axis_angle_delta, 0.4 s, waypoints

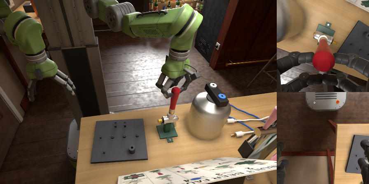R 342 -39 197, 0 0 -100, 0 100 0, 126, tips 18 -74 147, 18 74 147, -18 74 147, -18 -74 147. L 455 402 223, 0 0 -100, 35 -94 0, 23, tips 18 20 130, 18 -19 130, -18 -7 126, -18 6 126. Base. Camera 888 188 644, -73 15 -67, 20 98 0

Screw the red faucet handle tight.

right position: 0.1 0.0 0.0
left position: 0.1 1.4 0.0; rotation: 0.00 0.00 -1.00 49.7; gripper: 0.8; thumb: 0.0 -1.1 -0.5; index: 0.0 1.9 -0.8; middle: 0.0 0.7 -0.3; ring: 0.0 -0.7 -0.3
base: 0.0 0.0 0.0
